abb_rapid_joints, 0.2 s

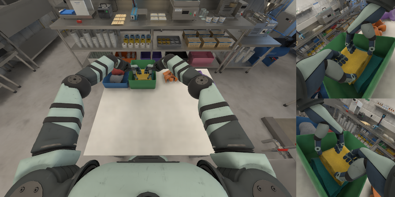R joints 92 3 71 35 35 -21 -54, 692 9 882, -12 36 -92, 94 34 0, 46, tips 13 10 104, 18 69 105, 3 69 105, -11 69 102. L joints 94 15 69 44 33 -24 -56, 690 72 880, -14 -36 -92, -94 34 1, 46, tips 13 -10 104, 17 -68 105, 3 -69 106, -10 -69 102. Torso joints 687. Base. Head 0 56. Camera 128 0 1408, 55 0 -83, 0 -100 0
T_ROB_R: MoveAbsJ [91.9,2.9,70.7,34.7,35.3,-21.1,-53.8], vmax, fine, tool0;
T_ROB_R: g_MoveTo 46.2;
T_ROB_R: Set_thumb [12.8,10.2,104.2];
T_ROB_R: Set_index [18.0,68.8,105.0];
T_ROB_R: Set_middle [3.3,69.1,105.0];
T_ROB_R: Set_ring [-10.6,68.7,102.5];
T_ROB_L: MoveAbsJ [93.5,15.3,68.6,44.3,33.1,-23.6,-55.5], vmax, fine, tool0;
T_ROB_L: g_MoveTo 46.2;
T_ROB_L: Set_thumb [12.6,-9.9,104.5];
T_ROB_L: Set_index [17.3,-68.5,105.5];
T_ROB_L: Set_middle [3.1,-68.8,105.6];
T_ROB_L: Set_ring [-10.3,-69.3,102.0];
Set_torso [687.1];
Set_base [0.0,0.0,0.0];
Set_head [0.0,56.0];

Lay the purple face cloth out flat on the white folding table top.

T_ROB_R: MoveAbsJ [94.7,3.3,70.5,35.2,37.0,-22.7,-53.1], vmax, fine, tool0;
T_ROB_R: g_MoveTo 46.0;
T_ROB_R: Set_thumb [12.8,9.6,103.9];
T_ROB_R: Set_index [17.7,69.4,104.8];
T_ROB_R: Set_middle [3.4,69.3,104.8];
T_ROB_L: MoveAbsJ [96.5,16.0,68.4,45.5,35.0,-24.7,-54.7], vmax, fine, tool0;
T_ROB_L: g_MoveTo 46.5;
T_ROB_L: Set_thumb [12.6,-9.6,104.6];
T_ROB_L: Set_index [17.3,-68.4,105.5];
T_ROB_L: Set_middle [3.1,-68.9,105.6];
T_ROB_L: Set_ring [-10.6,-69.7,102.3];
